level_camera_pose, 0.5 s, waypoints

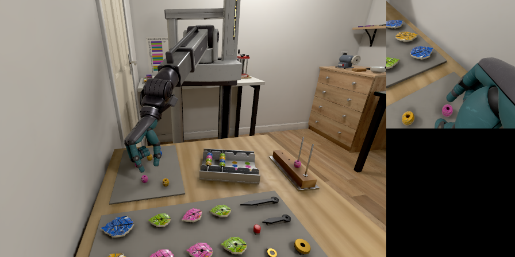R -130 318 479, 28 91 -32, -77 1 -64, 12, tips 15 26 122, 15 70 123, 6 36 87, -9 31 78, -18 32 70. Camera 372, -1 40 92, 100 2 0
R468580370528591468423501436012t500500500i500500500m500500500r500500500l500500500

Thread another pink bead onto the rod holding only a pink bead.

R467580370528590467423500436012i499500501r500500499l501501500
